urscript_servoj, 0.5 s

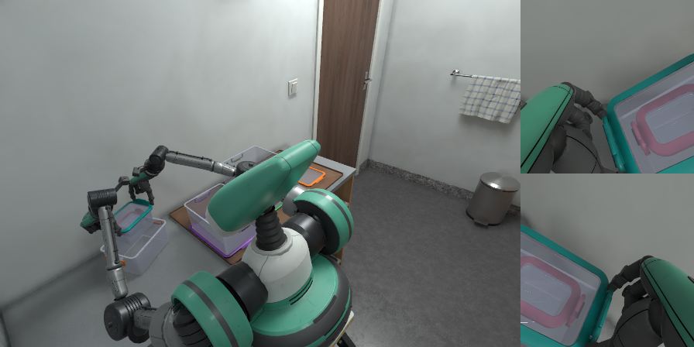R joints 107 0 -77 38 82 -66 17, 696 71 210, -7 14 -99, 91 42 0, 46, tips 14 5 125, 14 88 126, 6 45 63, -10 43 56, -22 42 51. L joints 68 20 -18 94 18 -109 41, 631 225 209, 6 -14 -99, -91 -41 0, 47, tips 13 -3 124, 15 -85 125, 6 -45 62, -10 -43 56, -22 -42 50. Torso joints 194. Base. Camera -277 349 866, 61 -58 -54, -71 -70 -6
servoj([1.8760, -0.0048, -1.3420, 0.6706, 1.4374, -1.1465, 0.3022]) # right
rq_move(133) # right
set_thumb([0.014, 0.005, 0.125]) # right
set_index([0.014, 0.088, 0.126]) # right
set_middle([0.006, 0.045, 0.063]) # right
set_ring([-0.010, 0.043, 0.056]) # right
set_little([-0.022, 0.042, 0.051]) # right
servoj([1.1808, 0.3550, -0.3075, 1.6385, 0.3109, -1.9000, 0.7184]) # left
rq_move(130) # left
set_thumb([0.013, -0.003, 0.124]) # left
set_index([0.015, -0.085, 0.125]) # left
set_middle([0.006, -0.045, 0.062]) # left
set_ring([-0.010, -0.043, 0.056]) # left
set_little([-0.022, -0.042, 0.050]) # left
set_torso([0.194])
set_base([0.000, 0.000, 0.0000])

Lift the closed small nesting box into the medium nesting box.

servoj([1.8220, -0.0067, -1.3403, 0.6739, 1.4256, -1.1053, 0.2644]) # right
rq_move(172) # right
set_thumb([0.014, 0.012, 0.125]) # right
set_index([0.016, 0.080, 0.126]) # right
set_ring([-0.011, 0.042, 0.056]) # right
set_little([-0.021, 0.042, 0.051]) # right
servoj([1.0960, 0.3626, -0.3123, 1.6787, 0.2790, -1.8642, 0.7599]) # left
rq_move(170) # left
set_thumb([0.016, -0.015, 0.124]) # left
set_index([0.015, -0.075, 0.125]) # left
set_ring([-0.010, -0.043, 0.055]) # left
